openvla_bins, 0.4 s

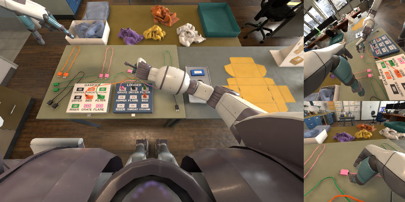R -133 -247 793, -50 14 85, 35 -87 35, 20, tips 21 30 153, 22 86 155, 9 54 93. L -468 -309 496, 0 36 93, -97 24 -10, 85, tips 22 14 152, 22 -129 153, 8 -54 93. Base. Head 0 69. Camera 697, 0 -36 -93

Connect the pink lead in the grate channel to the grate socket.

121 127 133 129 120 125 42 128 128 128 128 128 128 128 128 128 128 128 128 128 128 128 183 128 128 128 128 128 128 128 128 128 128 128 128 128 128
